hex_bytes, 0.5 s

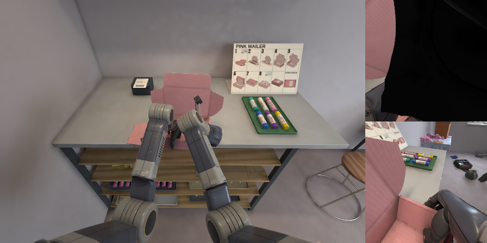R 112 541 508, -12 85 52, 99 15 -1, 37, tips -1 12 119, 22 64 128, 4 65 128, -13 63 124, -29 62 111. L -31 556 488, -3 99 -13, -26 -13 -96, 58, tips 14 -4 124, 21 -78 124, 4 -78 124, -12 -76 122, -28 -78 109. Base. Head 0 42. Camera 1427, 0 67 74, 100 0 0

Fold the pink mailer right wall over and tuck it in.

800800800800800800D1180380E7F980283780B80A7F07F48047E57F67FE7F57F4800800800800800800663800800800800800800800800800800800800800800800800800800800800
